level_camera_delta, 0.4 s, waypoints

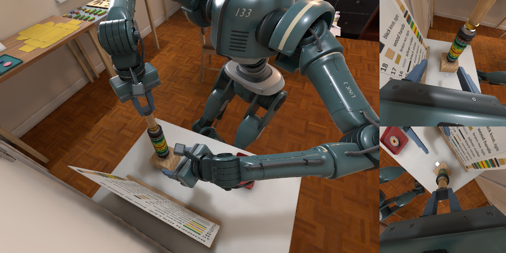R -159 380 371, 0 100 0, -81 0 -58, 25. L -90 507 263, -66 61 44, 56 0 83, 74. Base. Camera 728, -7 79 61, 100 8 0

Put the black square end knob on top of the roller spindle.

R500501500500534500491 L500500500500500501500 B500500500
